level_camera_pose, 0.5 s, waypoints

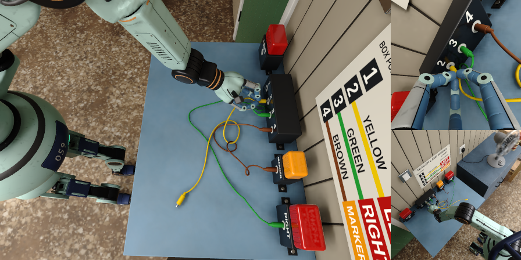R 194 579 351, 85 52 -9, -52 85 -4, 3, tips 0 -8 144, 10 4 145, -10 3 145. Base. Camera 628, 0 92 39, 100 0 0
R549645338585552491448585496003t500500500i500500500m500500500 B500500500

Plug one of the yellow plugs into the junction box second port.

R551644337585552491448585496000t500502499i491497496m509497496
